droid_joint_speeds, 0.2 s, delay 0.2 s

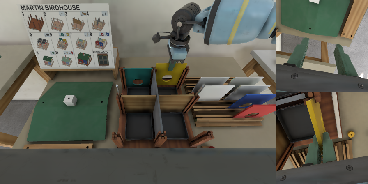R joints 128 26 -111 82 -76 76 -38, 575 -150 937, 0 0 -100, 100 1 0, 5. L joints 147 72 -99 107 -75 107 -52, 424 410 1103, -1 1 -100, -100 -2 1, 50. Torso joints 420. Base. Head 0 56. Camera 179 0 1316, 57 0 -83, 0 -100 0

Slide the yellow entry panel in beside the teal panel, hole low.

[-0.05, -0.01, -0.01, -0.02, -0.03, -0.04, 0.00, 1.00, 0.00, 0.00, 0.00, 0.00, 0.00, 0.00, 0.00, 0.54, 0.000, 0.000, 0.000, 0.00, 0.00, 0.00]
